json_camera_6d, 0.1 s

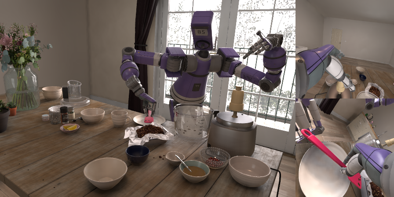R 12 101 1412, -2 100 2, 100 2 -3, 3, tips 15 33 124, 16 57 125, 7 45 62, -10 43 56. L 490 -220 1129, -81 59 1, 12 15 98, 96, tips 15 12 123, 21 -106 124, 4 -106 125, -13 -107 122. Camera 539, 3 -96 -28
{"right": {"position": [0.012, 0.101, 1.412], "rotation": [0.028, -0.015, 0.999, 0.999, 0.020, -0.027], "gripper": 0.003, "thumb": [0.015, 0.033, 0.124], "index": [0.016, 0.057, 0.125], "middle": [0.007, 0.045, 0.062], "ring": [-0.010, 0.043, 0.056]}, "left": {"position": [0.490, -0.220, 1.129], "rotation": [-0.580, -0.792, 0.189, 0.118, 0.148, 0.982], "gripper": 0.096, "thumb": [0.015, 0.012, 0.123], "index": [0.021, -0.106, 0.124], "middle": [0.004, -0.106, 0.125], "ring": [-0.013, -0.107, 0.122]}}

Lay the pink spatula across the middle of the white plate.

{"right": {"position": [0.011, 0.119, 1.416], "rotation": [0.031, -0.019, 0.999, 0.999, 0.009, -0.031], "gripper": 0.000, "thumb": [0.018, 0.048, 0.120], "index": [0.018, 0.043, 0.120], "middle": [0.007, 0.045, 0.062], "ring": [-0.010, 0.042, 0.057]}, "left": {"position": [0.490, -0.220, 1.129], "rotation": [-0.580, -0.792, 0.189, 0.118, 0.148, 0.982], "gripper": 0.096, "thumb": [0.015, 0.012, 0.123], "index": [0.021, -0.106, 0.124], "middle": [0.004, -0.106, 0.125], "ring": [-0.013, -0.107, 0.122]}}
